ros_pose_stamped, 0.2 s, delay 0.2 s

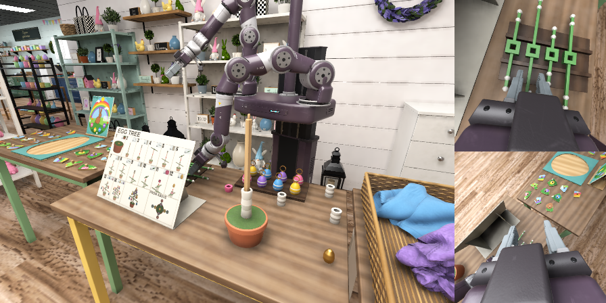R 354 -418 1224, 68 -30 -66, -41 -91 0, 56. L 409 -179 810, 24 -59 -77, -92 -39 1, 30. Base. Camera 934 618 1269, -63 -68 -36, -73 68 -1
right_pose: {position: {x: 0.3543, y: -0.4179, z: 1.2242}, orientation: {x: 0.892, y: -0.188, z: 0.401, w: 0.086}}
right_gripper: {position: 0.0561}
left_pose: {position: {x: 0.4094, y: -0.1790, z: 0.8101}, orientation: {x: 0.785, y: -0.520, z: 0.279, w: 0.188}}
left_gripper: {position: 0.0303}
base: {forward: 0.0000, left: 0.0000, turn_left: 0.000}

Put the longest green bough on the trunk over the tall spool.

right_pose: {position: {x: 0.3545, y: -0.4179, z: 1.2241}, orientation: {x: 0.892, y: -0.188, z: 0.401, w: 0.087}}
left_pose: {position: {x: 0.4176, y: -0.1962, z: 0.7896}, orientation: {x: 0.785, y: -0.517, z: 0.283, w: 0.188}}
base: {forward: 0.0001, left: 0.0001, turn_left: 0.000}
